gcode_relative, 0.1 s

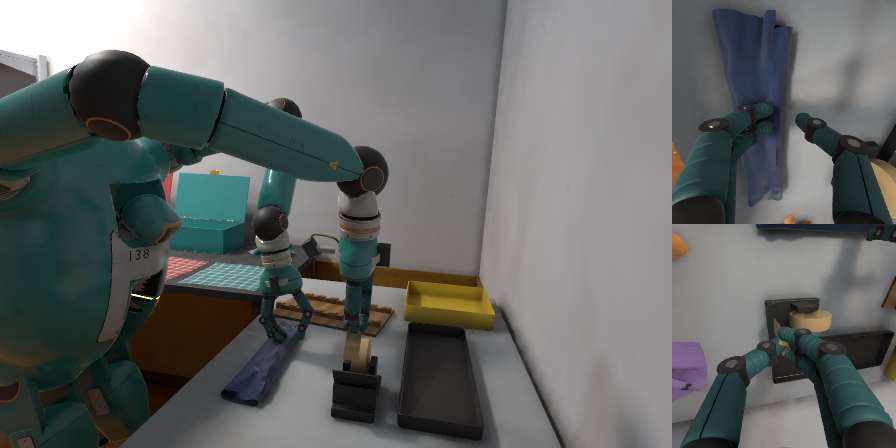R 583 -160 163, -1 20 -98, 2 98 20, 0, tips 0 -5 146, 12 2 147, -12 2 147. L 429 45 39, 22 -3 -98, 97 -5 22, 24, tips 0 21 146, 12 -20 147, -12 -20 147. Base. Camera 640 -789 420, -15 98 -17, 99 15 5

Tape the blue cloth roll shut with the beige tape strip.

T1 G91 G1 X-5.1 Y3.1 Z1.1 A0.0 B-0.1 C2.8 S0.0
T2 G91 G1 X-0.3 Y0.2 Z0.9 A-1.0 B-0.1 C0.0 S24.3
